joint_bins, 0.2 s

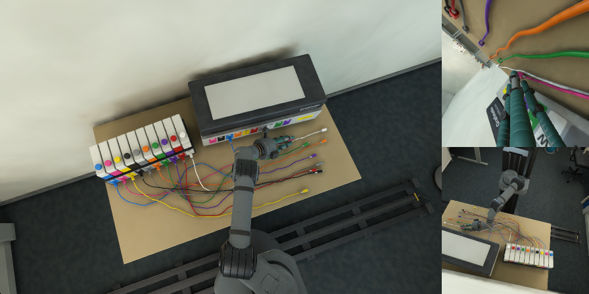R joints -35 60 89 72 86 -64 87, 581 -346 32, 11 -89 -44, -6 44 -90, 27. Torso joints 821. Base. Camera 315 97 1303, 26 -8 -96, -32 -95 -1

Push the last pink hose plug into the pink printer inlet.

131 125 133 122 128 128 128 55 128 128 128 128
